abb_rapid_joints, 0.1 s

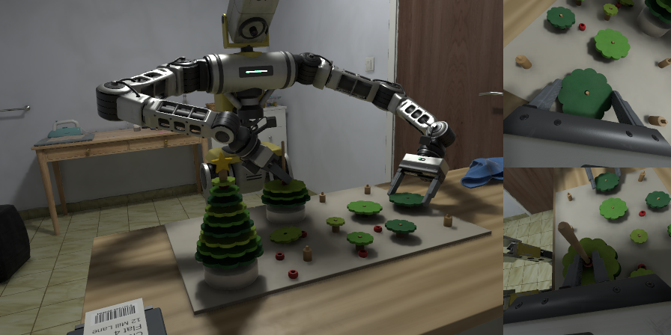R joints 75 51 -97 109 -72 40 -49, 400 -59 119, 0 71 -71, 100 0 0, 19. L joints 52 53 -70 69 -60 58 -84, 510 254 40, 16 -69 -71, -97 -23 0, 90. Torso joints 423. Base. Camera 1219 -460 377, -91 34 -24, 37 93 -6
T_ROB_R: MoveAbsJ [75.4,50.5,-97.1,108.6,-71.7,39.6,-48.8], vmax, fine, tool0;
T_ROB_R: g_MoveTo 19.4;
T_ROB_L: MoveAbsJ [52.0,52.8,-69.7,68.9,-59.6,57.7,-83.5], vmax, fine, tool0;
T_ROB_L: g_MoveTo 90.5;
Set_torso [422.8];
Set_base [0.0,0.0,0.0];

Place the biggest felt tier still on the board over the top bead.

T_ROB_R: MoveAbsJ [75.3,50.4,-97.2,108.5,-71.8,39.5,-48.9], vmax, fine, tool0;
T_ROB_R: g_MoveTo 33.6;
T_ROB_L: MoveAbsJ [52.2,53.0,-69.7,69.2,-59.7,57.8,-83.2], vmax, fine, tool0;
T_ROB_L: g_MoveTo 89.2;
